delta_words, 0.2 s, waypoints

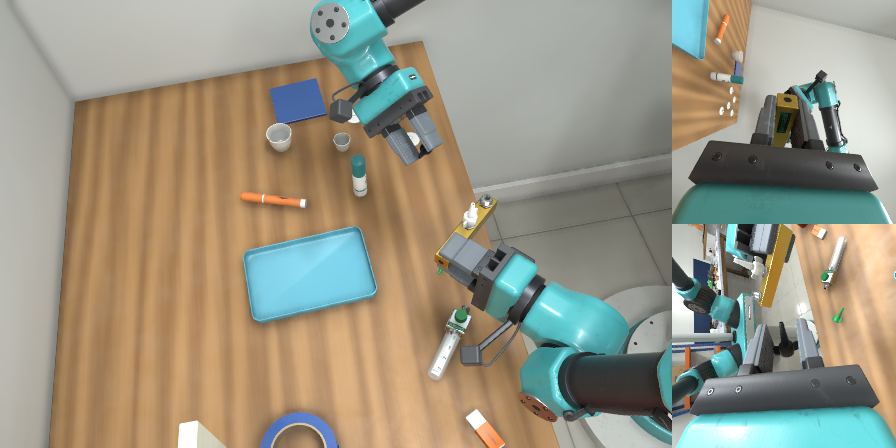R 65 712 551, 50 46 -73, -72 70 -5, 30. L 98 741 395, -77 0 63, 1 -100 0, 22. Camera 1672, -7 85 52, 100 8 0

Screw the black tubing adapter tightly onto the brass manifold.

R right 35 up 20 near 8 tipnear 24 tipleft 9 close 30 L up 1 tipaway 0 close 21
